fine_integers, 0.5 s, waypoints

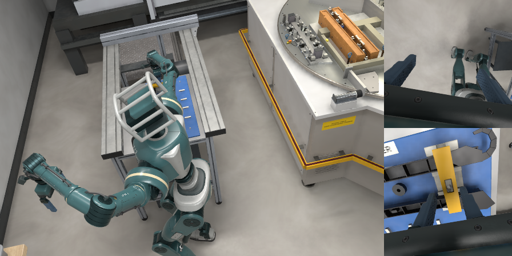R 244 -783 86, 0 -1 -100, 30 -95 0, 42. L 366 316 447, 0 0 -100, 0 -100 0, 110. Base. Camera -399 961 1560, 18 -66 -73, -98 -12 -14
24366,-78265,8623,31008,4742,-43,4226,36614,31649,44672,-31412,-18,-2,11000,0,0,0

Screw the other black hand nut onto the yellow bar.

21988,-67203,8665,30648,7226,-83,4226,36610,31656,44673,-31414,-17,-5,11000,-22,15,0
